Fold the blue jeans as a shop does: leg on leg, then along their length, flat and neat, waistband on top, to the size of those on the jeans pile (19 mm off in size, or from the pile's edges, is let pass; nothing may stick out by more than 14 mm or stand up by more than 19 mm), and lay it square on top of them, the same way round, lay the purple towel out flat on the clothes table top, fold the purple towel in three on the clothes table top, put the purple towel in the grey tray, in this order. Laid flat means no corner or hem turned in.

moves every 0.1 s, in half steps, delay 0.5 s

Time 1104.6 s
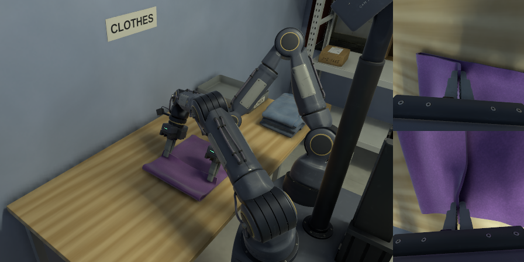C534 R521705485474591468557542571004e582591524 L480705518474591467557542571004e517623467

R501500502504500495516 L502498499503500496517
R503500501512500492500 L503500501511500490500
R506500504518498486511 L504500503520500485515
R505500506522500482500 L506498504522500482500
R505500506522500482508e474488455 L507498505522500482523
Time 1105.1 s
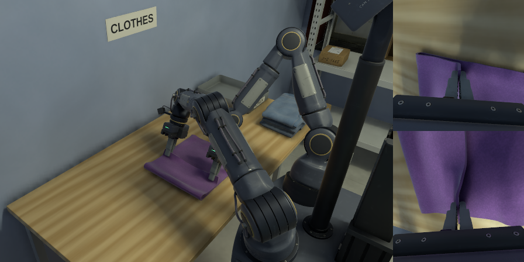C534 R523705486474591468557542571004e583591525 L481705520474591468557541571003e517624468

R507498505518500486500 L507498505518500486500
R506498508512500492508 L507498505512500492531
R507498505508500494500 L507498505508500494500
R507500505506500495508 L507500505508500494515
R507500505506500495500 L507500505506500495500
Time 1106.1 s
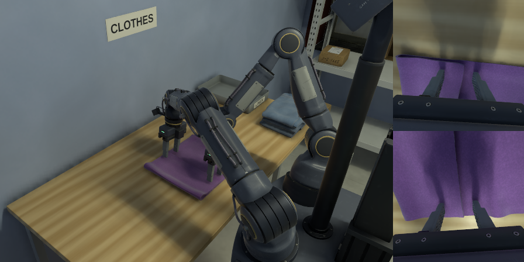C534 R525706490492599489562513577052e577587511 L484706523492599490562512577052e509617459

R501492497503500496500 L501490497
R502484499 L499484498
R502480499 L500478500
R502476499 L502474499
R500474500 L502474499
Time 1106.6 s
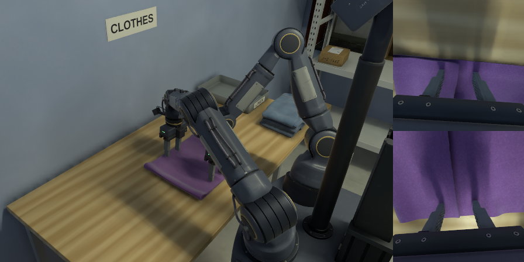C534 R527706491494600493562509578052e577586509 L485706525495600494562508578052e508617459

R502474499502500499493 L502474499501500497493
R504476503 L504476503
R506478504502500499488 L505478506502500499488
R508484507502500499500 L509482509502500499500
R508486507502500499500 L508484507502500499500
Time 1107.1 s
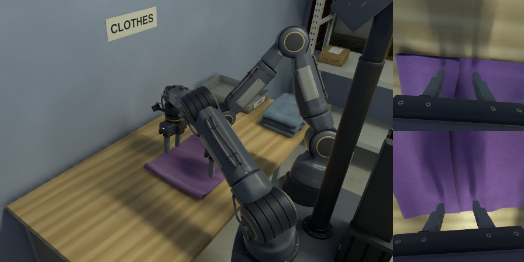C534 R527701491496600494562508578052e579585509 L485701525495600495562507578052e508615457

R505492506
L503496501
hold
hold
B500499500
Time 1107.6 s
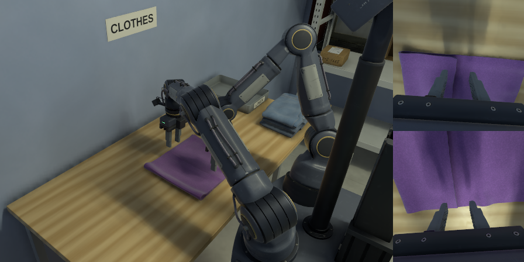C534 R528696493496600495562506578040e584582508 L486696526497600496563505578040e509613457

B500491500
B500477500
B500461500
B500450500
B500446500
B500450500
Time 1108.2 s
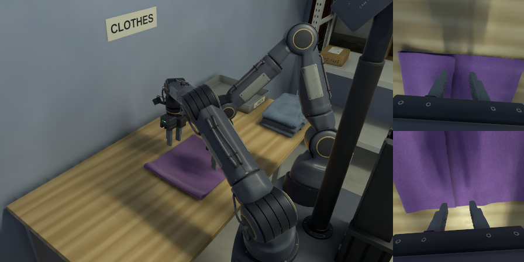C534 R528695493497600496562506578040e585582509 L486695527497600496563505578040e510613457

B500458500
B500471500
B500487500
hold
hold
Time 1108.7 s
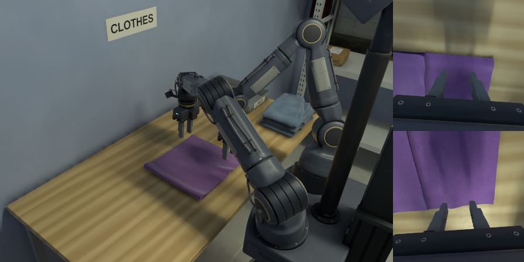C534 R541695510497600495563506578040e597582525 L499695544497600496563505578040e522613474

hold
hold
hold
hold
hold
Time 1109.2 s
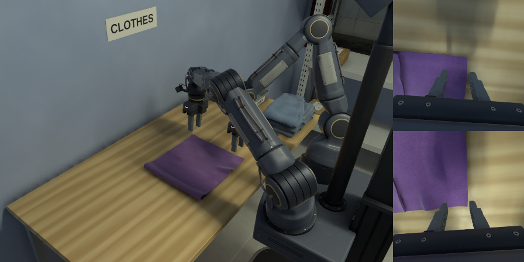C534 R548695520497600495562506578040e604582536 L506695554497600496563505578040e529613484

R502508499 L502508499
R504518498 L502518499
R504528500 L502528499
R506532499 L503532501
R506534499 L504534500
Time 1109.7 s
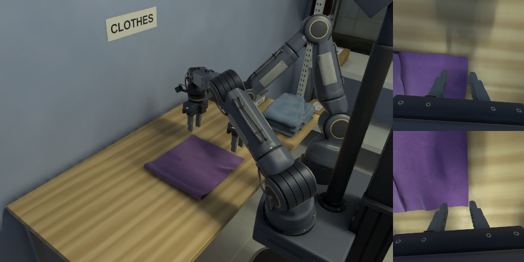C534 R548695520497600495562506578040e605582536 L506695554497600496563505578040e529613484

R504532500 L504532500
R504528498 L503528501
R504522498 L503522501
R504512498 L502512499
hold
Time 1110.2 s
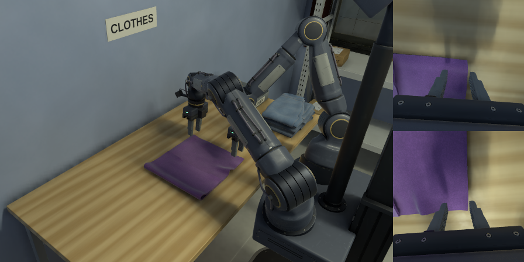C534 R549702520497600495562506578040e601584536 L506702554497600496563505578040e529616485

hold
hold
hold
R500502500 L501502497
L501504497
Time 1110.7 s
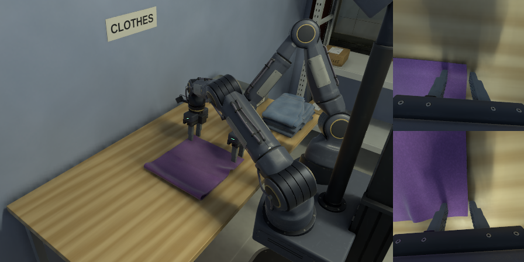C534 R549708520497600495562506578040e596586536 L507708554497600496563505578040e528619487

R501504497502500499500 L501504497
R501504497 L501504497
R501504497 L501504497
L501504497
hold
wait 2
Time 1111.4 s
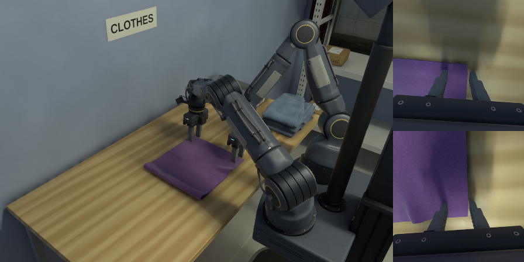C534 R549708520497600496562505578040e595586536 L507708554497600496563505578040e528619487

R501504497498500501497 L502504499500500500497
hold
R501502497 L501502497
L500502496
R498502496500500500497 L500504496500500500497
R497502495 L497504495
R497502495498500501497 L497504495498500501497
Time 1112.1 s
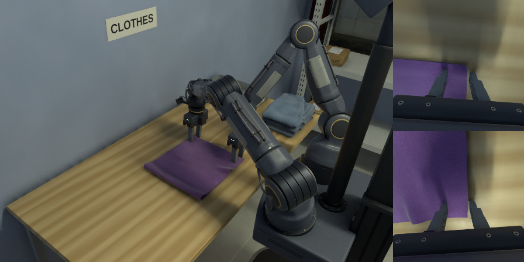C534 R549709520497600496562505578040e595586535 L507709554497600496563505578040e528619487

L497502495
R500504496498500501497 L500502496498500501497
R499504494 L499502494
R499502494498500501497 L499504494498500501497
L497504495
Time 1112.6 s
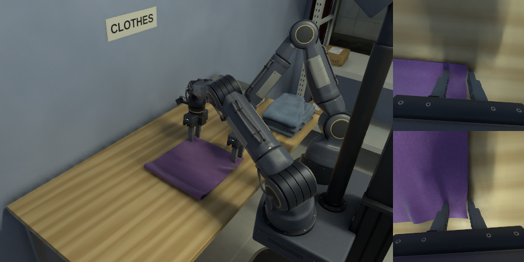C534 R549709520496600495562506578034e595587536 L507709554496600496563506578034e528619487

R499502494498500501497 L497502495498500501497
R499502494499500503500 L496502493497500504500
R499504494497500504497 L499504494497500504497
R499502494 L499504494
R499502494498500501497 L499504494498500501497
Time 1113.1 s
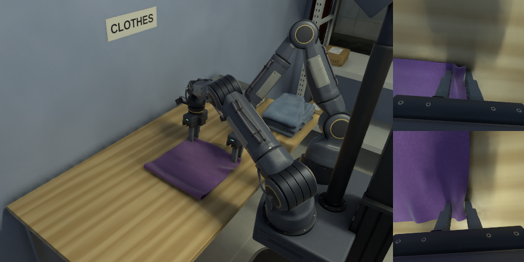C534 R548709519495600493562508578024e595587536 L506709553495600494562508578025e528619487

R497502495496500502500 L499502494496500502500
R500502496496500502497 L500504496496500502497
R500504496 L500504496
R501502497500500500497 L501504497500500500497
R501502497
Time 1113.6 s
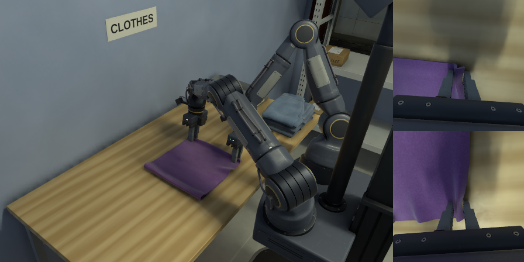C534 R548709519493599492562511578018e595587537 L505709553493599492562510578018e529619488

R502504499502500499497 L501502497500500500497
hold
L501504497
hold
hold
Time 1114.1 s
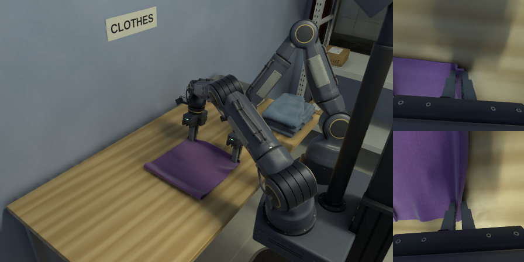C534 R547709518492599490562513577009e595587538 L505709552492599490562512577010e530619488

R502498499499500498500 L501498497
R501494497 L501494497
R501486497500500500508 L501484497
R500476496 L500476496
R498468492498500501500 L499468494498500501500
R495464489496500502500 L495464491
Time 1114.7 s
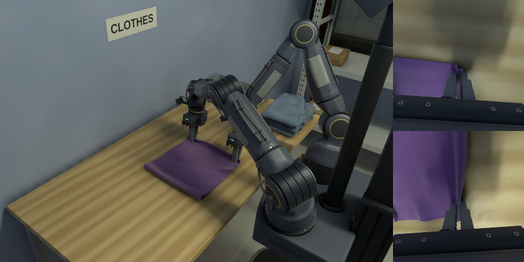C534 R547709518492599490562513578006e595587538 L505709552492599490562512577007e530619488

R492462488 L492460488496498502500
R490462485498500501500 L489460483
R487462480498500501500 L488462481499500503500
R485462479497500504500 L485462479499500503500
R483464475498500501500 L483464475
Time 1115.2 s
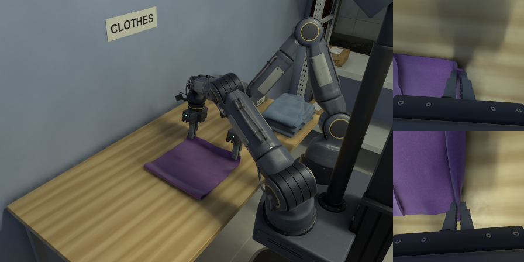C534 R547703517492599489562514577006e599585538 L504703551492599489562513577007e530617487

R481466472502500499500 L481466472502500499500
R476468467508500494500 L476466467506500495500
R475472465512500492500 L475468464509500491500
R473476465512500489500 L472474463512500489500
R472476463512500489500 L474476462512500489500
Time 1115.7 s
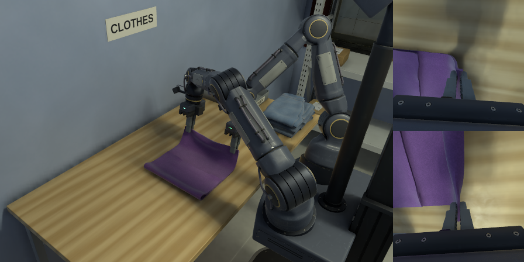C534 R543693513490599487562516577006e604583537 L501693547490599488561516577007e530612483

R471480461513500491500 L473480460513500491500
R472484458513500491500 L471482461513500491500
R472490458512500489500 L470488459512500489500
R470492459512500489500 L469492457512500489500
R469498457513500491500 L469496457512500489500
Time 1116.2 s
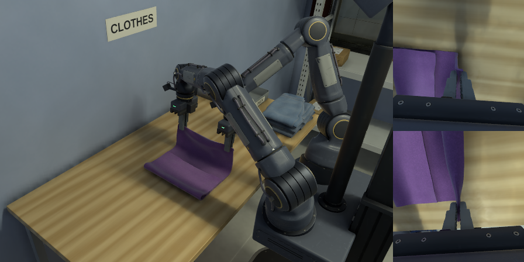C534 R536685504497600495562506578006e600582530 L494686538497600495562506578007e525604472

R472500458513500491500 L470498459512500489500
R471504461513500491500 L470504459512500489500
R472508463512500489500 L474508462513500491500
R474514462512500489500 L474512462513498491500
R475518464513500491500 L475514464512500489500
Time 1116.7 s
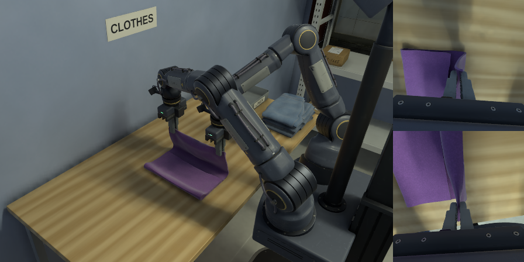C534 R528682493507600507562490578006e588585519 L486682527506600508562490578007e519600458

R475520465512498492500 L475518465512500489500
R477522469512498492500 L477522469512500489500
R482524473512500492500 L482524473512500492500
R485526476512500492500 L484524477512500492500
R487526480512500492500 L487526480512500492500
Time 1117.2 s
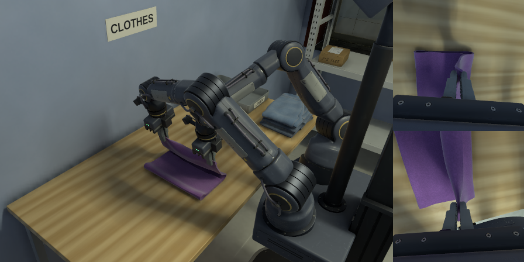C534 R520685482516597519561475575006e575594505 L478685516515597520560475576006e513600446

R489528483511500490500 L488528481510500493500
R493526486509500491500 L493526486510500493500
R495524489508500494500 L495524489508500494500
R495524491505500497500 L495522491506500495500
R496524493504500498500 L496522493
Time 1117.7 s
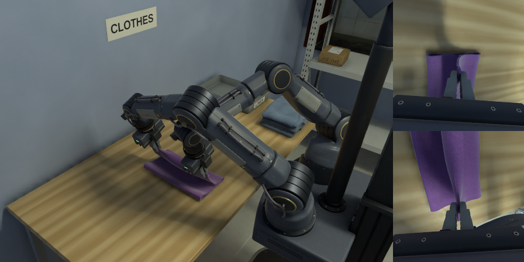C534 R515691474524592530558462572006e565606493 L472691509524592530558461572006e507605438

R497522495 L497520495
R500520496 L500520496
R501518497 L501518497
R502516499 L502516499
hold
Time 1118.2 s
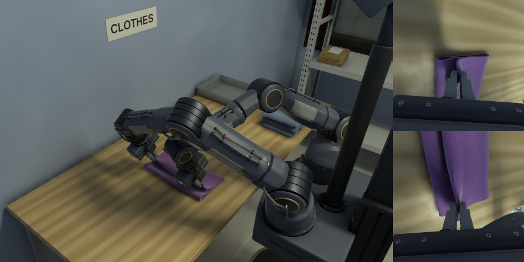C534 R512698471530588536555453569006e560618485 L469698505529588537555453569006e502611433

R503502501 L502502499
hold
hold
hold
hold
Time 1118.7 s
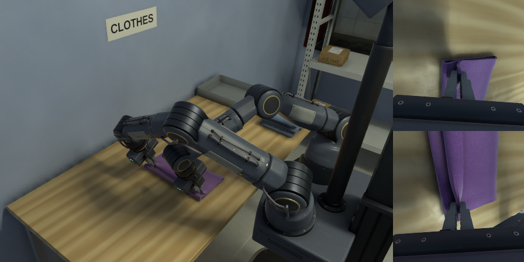C534 R511704470530588536555453569006e558623483 L469704504529588537555453569006e500614433

R504498503 L504498503
L505498504
R504498503
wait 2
R503498501500500500490
R503498501499500503510 L503498501498500501508
R504498500493500508508 L503498501492500506500
R504498500486500512516 L502498499486500512516
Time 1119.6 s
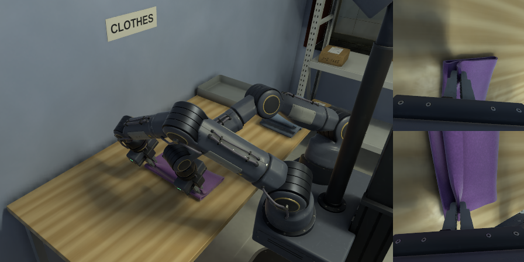C534 R511704470530588536555453569006e558622483 L469704505529588537555453569006e500614434

R501498497480500515500 L501498497481500516500
R497500495480500517521e509466540 L497500495480500517509
R496500493478500518500 L496498493478500518500
R496500493478500518508 L496498493478500518508
R496498493483500515500 L496498493483500515500
R495498491489500510509 L495498491489500510509
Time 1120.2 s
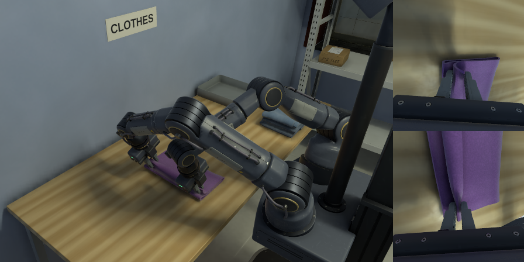C534 R512704470524592530558461572016e560618486 L469704504525592530557461572022e501612436

R495500491492500506500 L495498491492500506500
R496500493493500504509 L496498493494500505509
R496498493495500503500 L496498493496500505500
R496498493496500505500 L496498493496500505500
R496498493 L496498493495500503500
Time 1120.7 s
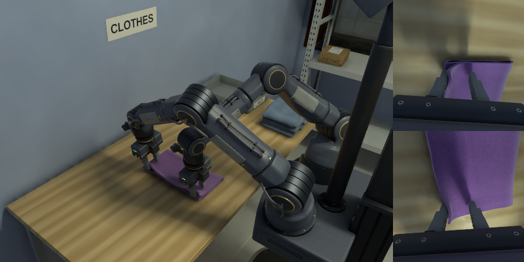C534 R510704469510599513562483577045e563609496 L467704503511599513561483577046e507607444

R496498493497500504500 L496498493495500503500
R497498495496500505500 L497498495497500504500
L502496499497500504500
R501490497498500501500 L501490497
R499482494 L499482494
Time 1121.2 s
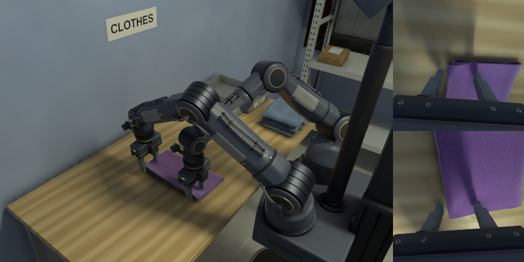C534 R508704466507599508562489578057e563608497 L466704500506599508562489578057e508606445

R495476491 L495474491
R496472493 L496470493
R499468494498500501500 L498468492
R499466494 L498466492498500501500
R500466496 L498466492
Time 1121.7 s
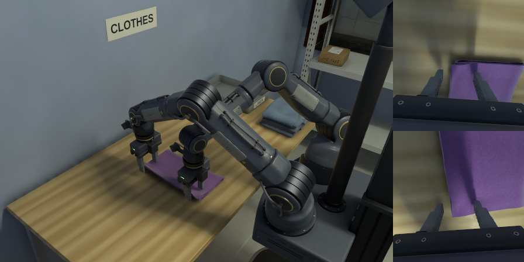C534 R507703465505600506562493578057e564608498 L465703499504600506562493578057e509605446

R501468497498500501500 L499468494498500501500
R499472498 L500472496
R500478500 L503476496498500501500
R503486501
L502494499
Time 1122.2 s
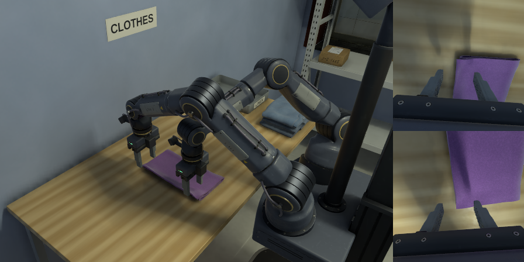C534 R506695463504600505562493578057e565606497 L463695497504600505562493578057e510602444

hold
hold
hold
hold
hold
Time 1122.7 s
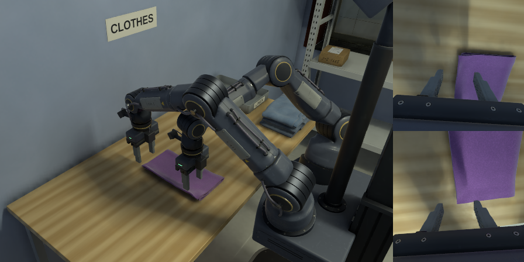C534 R506689463504600504562494578057e567604498 L463690496504600504562494578057e512600442

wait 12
R512498514497500504500 L502498499
R524496528496500505496 L501498497500500500497
R529494539496500505500 L503498496502500499500
R532494540496500505495 L503498496
R531496543494500505500 L502498495e495504489
R533496546494500505500 L503496496502500499500
R532496549494500505497 L504498495
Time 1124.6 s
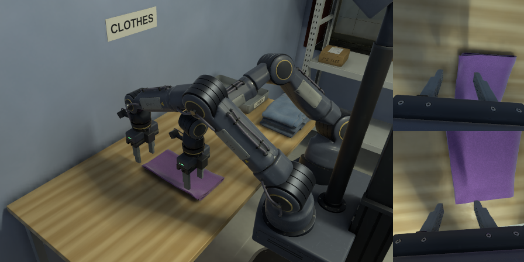C534 R507690465503600503562496578057e567603499 L463690495504600504562494578057e512600442

R530496550492500506495 L505498493502500499496
R527496547492500506500 L508498494504500498500
R524496546492500506500 L510498493
R519498542492500506500 L512498492502502499500
R513500538492500506500 L513498491504502498500
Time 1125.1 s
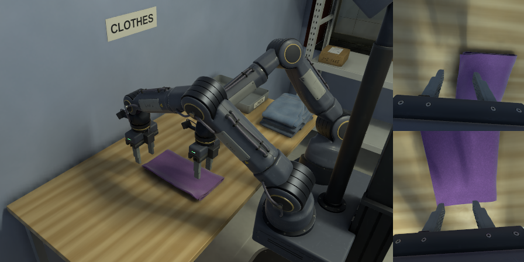C534 R515689476498600498562503578048e575594510 L463689494505600506562493578054e511600440

R502500539494500505500 L522500486505500497500
R491502543496500505497 L535502480504500495500
R479506547495500503500 L546504476504500495500
R470510551495500503500 L554506470506500495500
R466512551496500505500 L556508469506500495500
